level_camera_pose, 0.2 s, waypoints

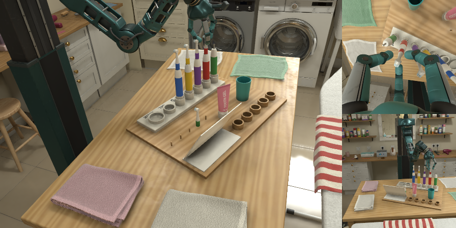R 101 394 1045, 17 98 10, -76 20 -62, 29, tips 0 -23 153, 20 11 153, -20 11 153. Base. Camera 635, -5 58 82, 100 8 0
R525599511517598510424520438029t500500500i500500500m500500500 B500500500

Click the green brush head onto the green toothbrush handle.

R525593508517598510424519438033t500499500i502501500m498501500
